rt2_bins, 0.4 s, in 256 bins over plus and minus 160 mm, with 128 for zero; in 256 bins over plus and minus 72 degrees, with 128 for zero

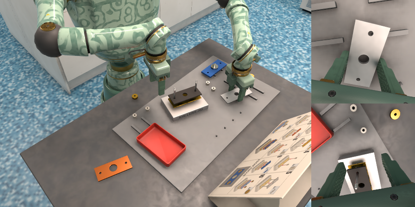R 469 -78 1019, 0 1 -100, -99 16 0, 64. L 584 218 902, 1 7 -100, 99 -15 0, 50. Base. Camera 1038 -434 1668, -57 35 -74, 54 84 -2

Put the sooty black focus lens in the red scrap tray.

0 153 183 146 128 128 128 106 128 128 128 128 128 128 155 128 128 128
